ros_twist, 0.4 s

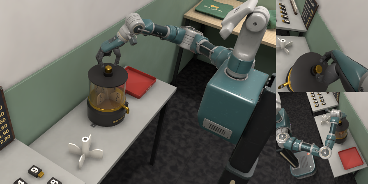R 588 -9 314, 0 0 -100, 76 65 0, 40, tips 15 20 124, 23 75 125, 6 75 125, -10 40 66, -21 39 59. Base. Camera -39 868 1054, 36 -68 -64, -84 -53 10

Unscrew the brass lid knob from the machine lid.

twist: {linear: {x: -0.001, y: -0.001, z: -0.043}, angular: {x: 0.00, y: 0.01, z: 0.00}}
gripper: {position: 0.022}
thumb: {thumb_x: -0.002, thumb_y: -0.010, thumb_z: 0.002}
index: {index_x: 0.000, index_y: 0.003, index_z: 0.002}
middle: {middle_x: 0.000, middle_y: 0.003, middle_z: 0.002}
ring: {ring_x: 0.000, ring_y: 0.000, ring_z: 0.005}
little: {little_x: 0.002, little_y: 0.000, little_z: 0.001}
cmd_vel: {linear: {x: 0.000, y: 0.000}, angular: {z: 0.000}}
